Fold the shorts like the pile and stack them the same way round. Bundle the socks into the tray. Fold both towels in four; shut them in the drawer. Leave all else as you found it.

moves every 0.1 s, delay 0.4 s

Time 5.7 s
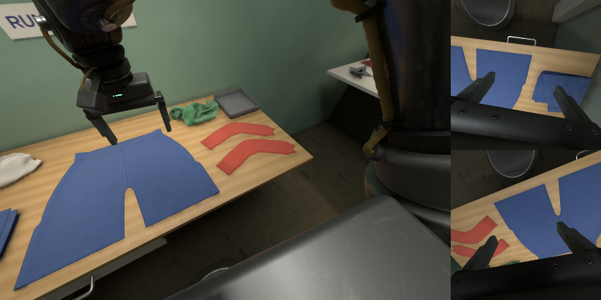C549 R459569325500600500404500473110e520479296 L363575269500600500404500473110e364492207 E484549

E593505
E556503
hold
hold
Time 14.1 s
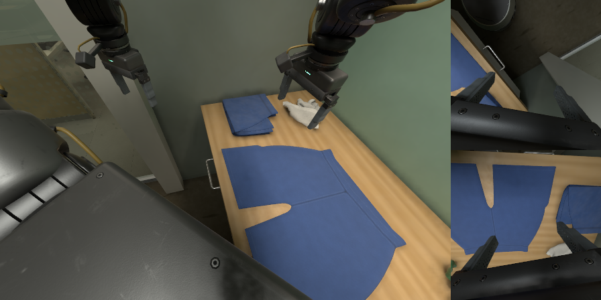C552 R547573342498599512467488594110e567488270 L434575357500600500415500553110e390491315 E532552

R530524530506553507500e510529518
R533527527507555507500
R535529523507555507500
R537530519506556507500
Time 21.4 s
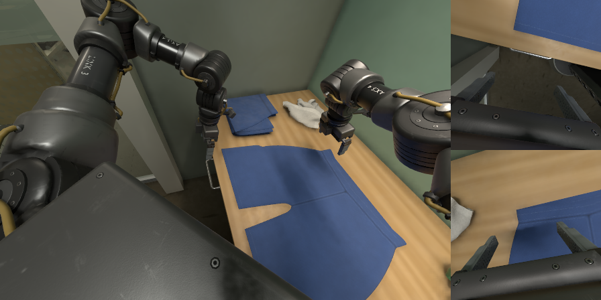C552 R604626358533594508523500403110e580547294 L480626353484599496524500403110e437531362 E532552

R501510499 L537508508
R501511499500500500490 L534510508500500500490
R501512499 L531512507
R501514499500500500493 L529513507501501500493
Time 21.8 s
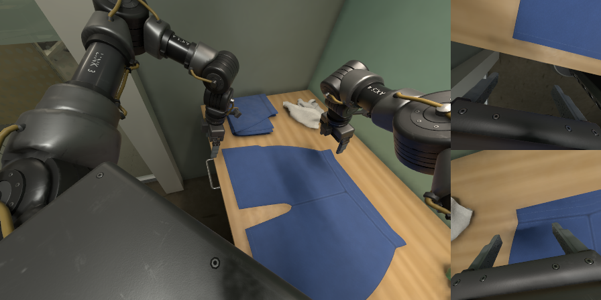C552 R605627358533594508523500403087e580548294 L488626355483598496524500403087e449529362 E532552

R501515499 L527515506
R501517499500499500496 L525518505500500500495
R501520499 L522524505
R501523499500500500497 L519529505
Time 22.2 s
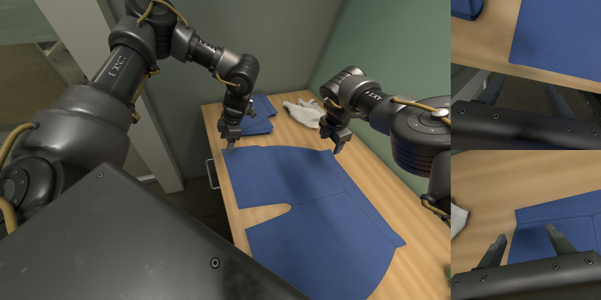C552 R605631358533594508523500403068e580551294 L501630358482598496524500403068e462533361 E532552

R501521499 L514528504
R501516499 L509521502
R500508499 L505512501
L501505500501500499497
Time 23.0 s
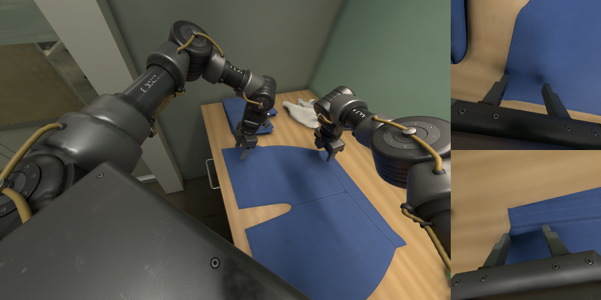C552 R606643357533594508524500403060e579559294 L515646361482598496523500403062e476544360 E532552

R500501500
hold
L500500500
hold
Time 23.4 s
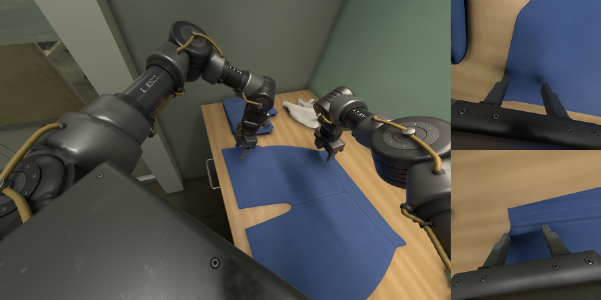C552 R606643357533594508524500403060e579559294 L514646361483598496523500403059e475544360 E532552

hold
hold
hold
R500502500
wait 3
R500502499 L500503499
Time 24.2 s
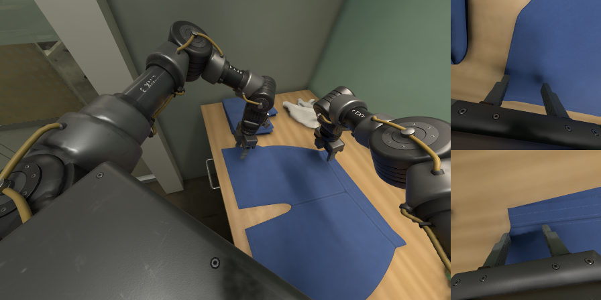C552 R606643357533594508524500403060e579560294 L515645361483598496523500403059e475544360 E532552

R500506499 L500506499
R500509499 L499508499
R500510499 L499509499
R500509499 L499509500
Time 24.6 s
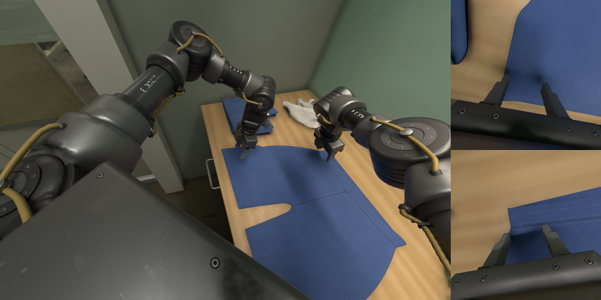C552 R606644357533594508524500403060e579560294 L515646361483598496523500403059e475544360 E532552

R500508498 L500508500
R500506498 L500507500
R501505499 L500505499
R501504500 L500505499
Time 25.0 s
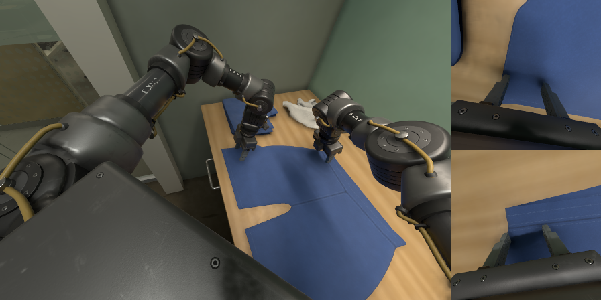C552 R606647357533594508524500403060e579562294 L514649361483598496523500403059e476547360 E532552

R501505501
R501504501 L499504500
R501504501
R501504501
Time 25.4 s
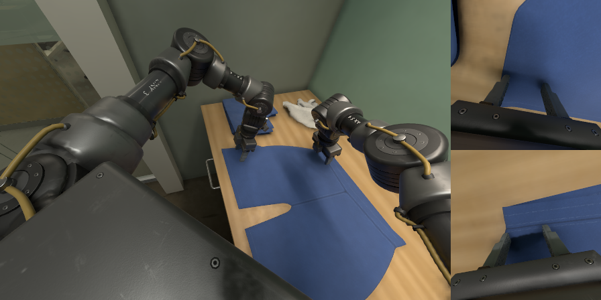C552 R606649357533594508524500403060e579564294 L514650361483598496523500403059e476548360 E532552

L500503500
L500504500
hold
R501504500500500500493 L500504499500500501494
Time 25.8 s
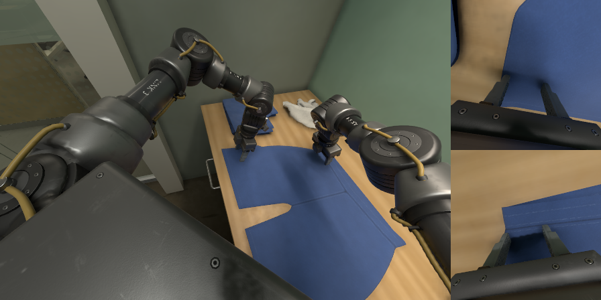C552 R606650357533594508523500403060e578565294 L514650361483598496523500403059e476548360 E532552

R502504498 L500504498
R502504497500500500490 L500504497500500500492
R502504497500500500493 L500504497
R502504497500500500490 L500504497500500500495
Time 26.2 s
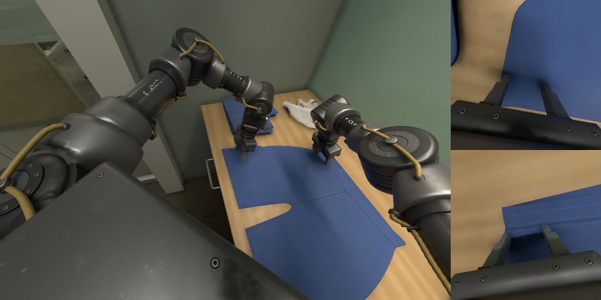C552 R606650357533594508523500403060e578565294 L515650361483598496523500403054e476548360 E532552

R502504497 L500504496
R502504496500500500495 L500504496500500501493
R502504496 L501504496
R502504496500500500493 L500504497499500501495
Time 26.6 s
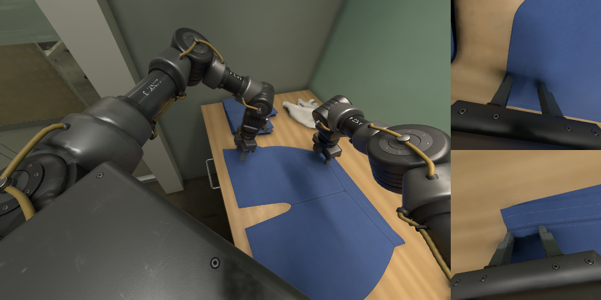C552 R607650356533594508524500403040e581563293 L515650360483599496523500403041e476548360 E532552

R502504496 L500504496
R502504496500500500494 L500504496500500501493
R503504496 L500504495
R503505496500500500494 L501504496500501500494
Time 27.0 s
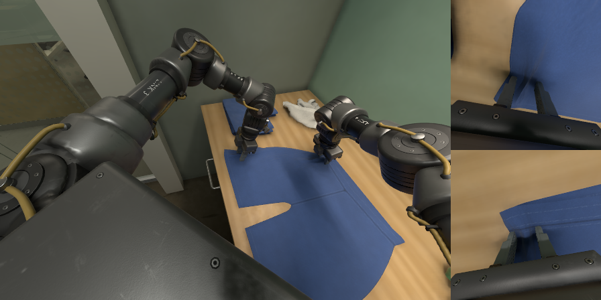C552 R607650354534594508524500403029e585561293 L515650359483598496523500403030e477548360 E532552

R502504496 L501504496
R502504496499500500493 L501504496499500500492
R502505496 L500504496
R502505496499501500496 L500504496499500501496
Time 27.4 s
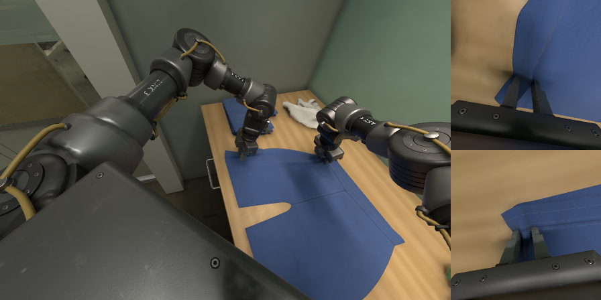C552 R607650353534594509524501403017e588560292 L516650357483598497523501403018e477548360 E532552

R503504495 L500504495
R503504495500500501500 L501504495
R503505495 L501504496
L501504496
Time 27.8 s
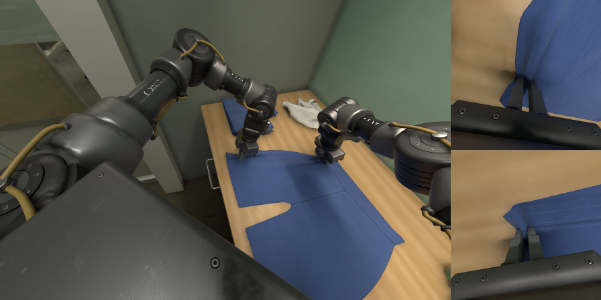C552 R607649352534594508524500403008e589560291 L516650356483598496523500403007e477548360 E532552

R502504498
hold
hold
hold
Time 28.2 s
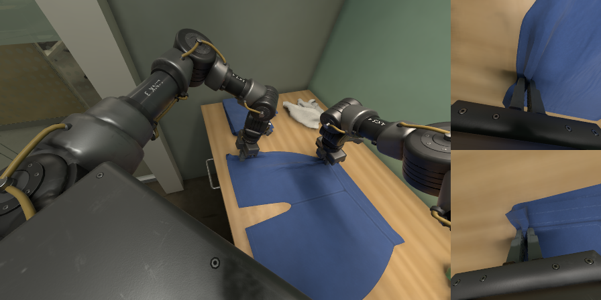C552 R608650351533594509524501403008e592559290 L516650355482598496523501403007e478548360 E532552

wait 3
R501501498 L501499499
R500498497 L502492499500500500500
R500493497499501499500 L504483498
R499488496 L504476496
R499484496 L503473492
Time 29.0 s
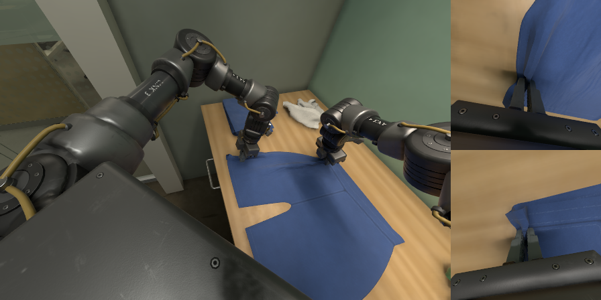C552 R608649350533594509524501403008e592558290 L516649354482598496523500403007e478548359 E532552

R501484494501500500500 L502473490
R502485493 L503474488
R502486492 L504476487500500500500e502476495
R503486491 L504477484501500500500e505471492
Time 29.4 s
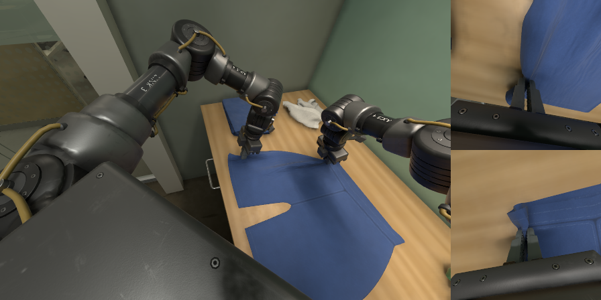C552 R607645349534594508523500403007e593555289 L517641352483598496523500403006e477542359 E532552

R502487490 L504477483e505474492
R503487488 L504478481e505481493
R503488488 L505480479
R503490488501500500500 L505482479
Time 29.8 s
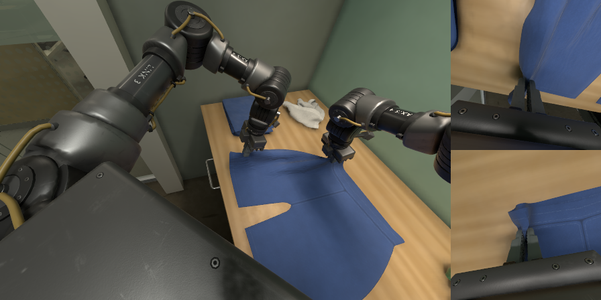C552 R608639346534594509523501403007e599549286 L519630347483599497523501403006e478532357 E532552

R503491488 L505483478e508482490
R504491486e512485491 L505484478e509477487
R503491486e509482491 L506485476501500500500
R503491485e510483490 L506486475
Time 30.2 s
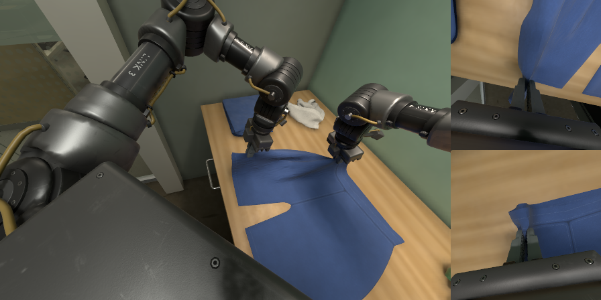C552 R609634341534594509523501403007e604544283 L521622339483599498523502403006e480525354 E532552

R503493485500500501500e512487489 L506487474
R504494484e513491489 L506488474
R504494485 L507490474500500501500
R504495484 L507492473
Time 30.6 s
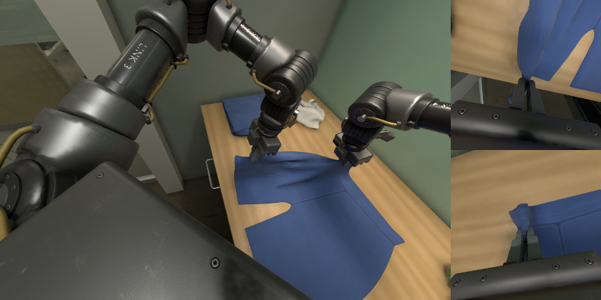C552 R610630336534594510523502403007e609538280 L523615330483599499523503403006e484518350 E532552

R504496484 L506493473
R504497484501500500500 L506494473
R504497485e509489489 L506494473
R504497484e506485490 L507495472500500500500
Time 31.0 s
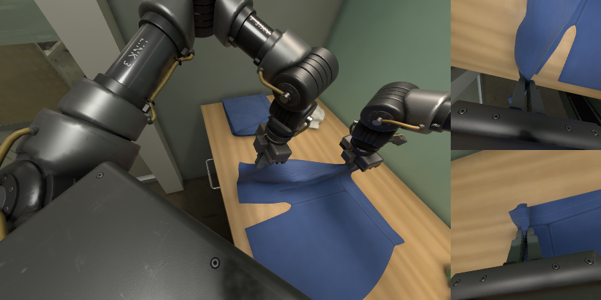C552 R612627329533594510523502403007e614535275 L526611319482598499523503403006e489514345 E532552

R504497483e506487490 L507496471
R503498483 L507497471
R504499483 L506498471500500500500
R505500483 L507499472
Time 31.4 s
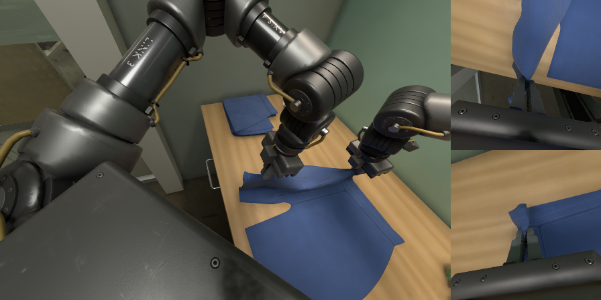C552 R613625323533594511523503403007e618531270 L528608308482598499523503403006e494512341 E532552

R504501484 L507500472
R504501484501500500500 L507502472501500500500
R504501483 L506503471
R504502483 L506504471
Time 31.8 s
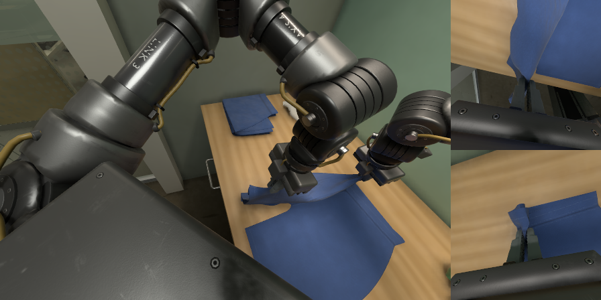C552 R615624316533594511523503403007e622528266 L531606297482598499523504403006e501512335 E532552

R504503484 L507504472
R503503487 L506504478
R502502491 L504503484
R501501495 L501502491
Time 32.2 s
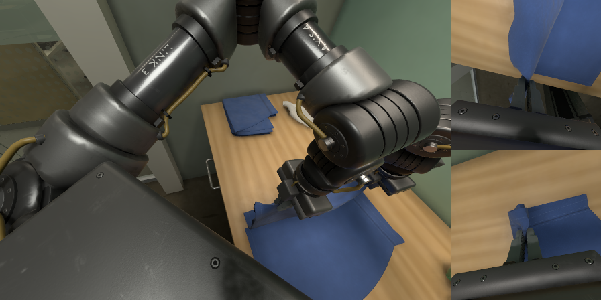C552 R617624309533594512523504403007e626528261 L534607285482598501523505403006e509513328 E532552

Le502497496
hold
L500501501
hold
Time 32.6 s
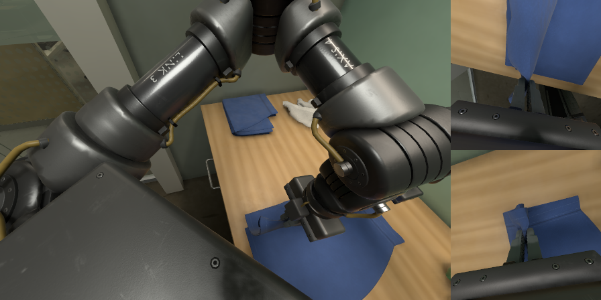C552 R618625305533594512523504403007e628528259 L535608278482598500523505403006e514514323 E532552

hold
R499501502 L500501501 B499500499
R499501503 B499500497
R499501504 L499500503 B498500495
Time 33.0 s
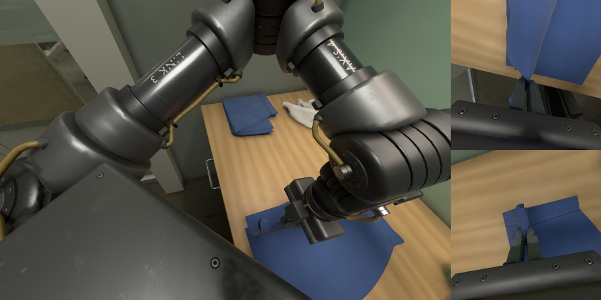C552 R618625305533594512523504403007e628528259 L535608278482598500523505403006e514513323 E532552

R500500505 L500500504500499500500 B497500492
R500501507500499500500 L501501505 B496500490
R499500509 L500501505501498500500 B495500488
R498501512501498500500 L499501507 B494500486
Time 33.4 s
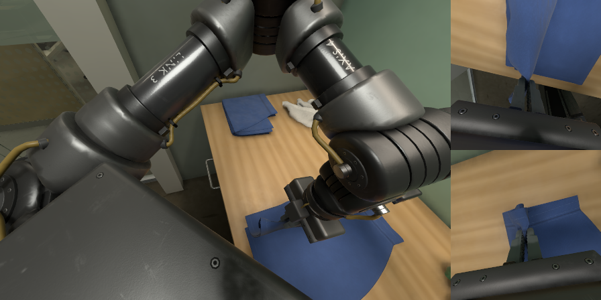C552 R617625306533594512523504403007e628529259 L535608279482598500523504403006e514513323 E532552

R497500515501498500500 L499500509500498500500 B493500484
R495501517500497500500 L498500510500498500500 B493500483
R494500520500497500500 L498501511500497500500 B492500482
R494501522500496500500 L497501513500497500500 B491500480
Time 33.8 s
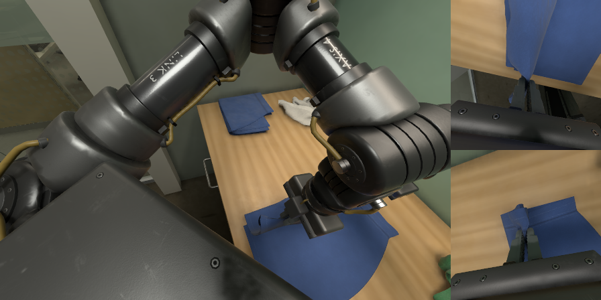C552 R617625310532594513525504403007e626529261 L535608281482598501525505403006e512513324 E532552

R493500523500496500500 L497501513500496500500 B491500479
R492500524500496500500e484499515 L496500513500496500500 B490500477
R491500525501496500500 L496501514500496500500 B490500476
R491501526501496499500 L495501515500496500500 B489500475
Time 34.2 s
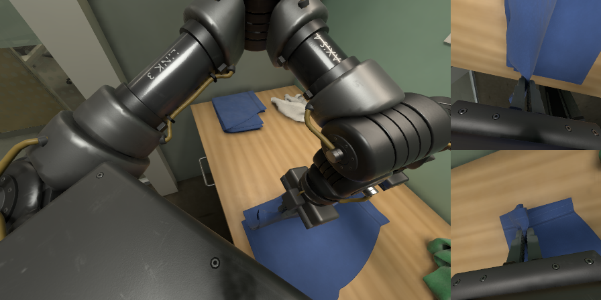C552 R615625318531594514529504404007e623530265 L535608285482598499529505404006e510514328 E532552

R489501527501496500500 L495501515500496500500 B489500475
R488501528500496500500 L494501515500495500500 B489500475
R487500529500495500500 L494500516500495500500 B489500474
R486500529500495500500 L493500516500495500500 B489500474
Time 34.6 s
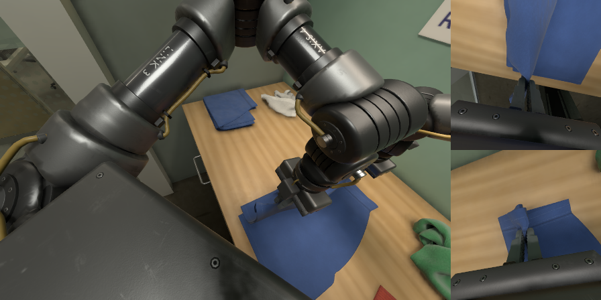C552 R612625328531594516535505406007e616530272 L533608291482598498535505406006e506514332 E532552

R485501529500495500500 L493501516500495500500 B489500474
R484501528501495500500 L492501515500495500500 B489500475
R484501528501495499500 L492501515500495500500 B490500476
R484500528500495499500 L491501515500495500500 B490500476
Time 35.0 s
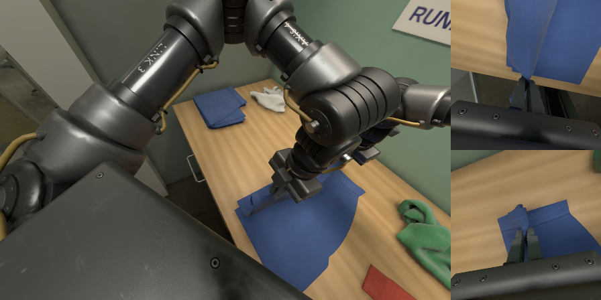C552 R607625340529594517540504409007e608532278 L531608298482598497541505409006e500514337 E532552

R483500527500495500500 L491501514501495501500 B490500477
R483501525500495500500 L491501514501496501500 B490500478
R484501523501495500500 L491500512500496500500 B491500479
R484501522501496500500 L492500511500496500500 B492500480
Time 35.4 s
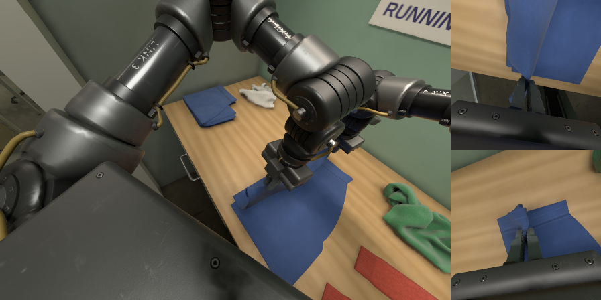C552 R600625351529594520547504412007e598535285 L528608304483598496547504412006e495515342 E532552

R484501521501496500500 L492501511500496500500 B492500482
R484501520500496499500 L492501511500496500500 B493500484
R485501518500496499500 L491501509500496500500 B494500486
R485500515500497500500 L491500507500497500500 B495500488
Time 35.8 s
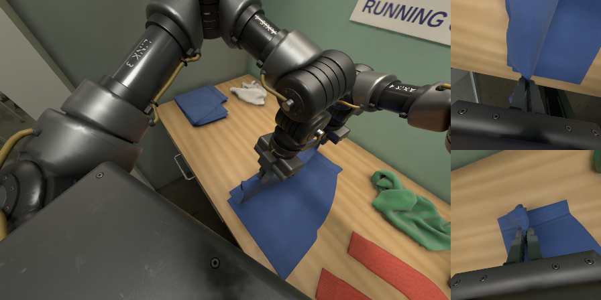C552 R594625361527594522552505415007e588539290 L524608309483598495553505415006e490515345 E532552

R487500513501497500500 L493501507500497500500 B495500490
R489501511501497500500 L494501506500497500500 B496500491
R491501509 L495501504 B497500493
R492501508500498500500 L495500503500498500500
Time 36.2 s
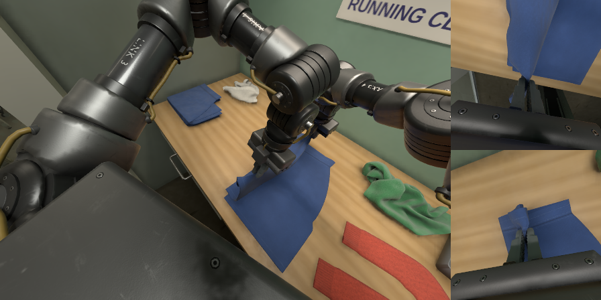C552 R587625368526594523557504418007e577543294 L521608313483598494557505418006e485515348 E532552

R492500506 L496501502 B499500499
R493501505 L496501501500499500500
R495501503500499500500 L497501500e498497499
R498501501 L498500500500499500500
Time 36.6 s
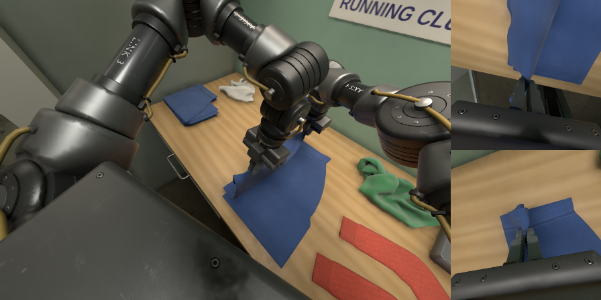C552 R583625372525594524559505420007e571546296 L518608315483598493560505420006e482516350 E532552

R499500500
hold
hold
hold
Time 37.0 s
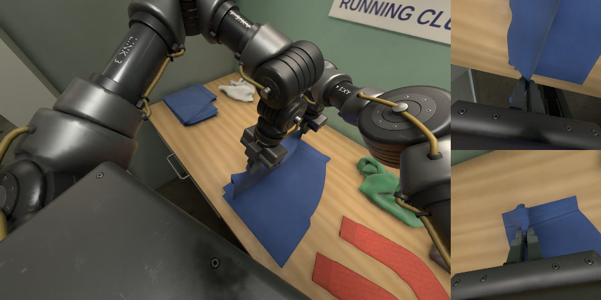C552 R581625374525594524561505421007e568547296 L517608315483598493561505421006e481515349 E532552

R501502498 L503502495
R503503495 L507504489
R505504492 L512506483
R506504491501500501500e523497496 L516508479501500500500
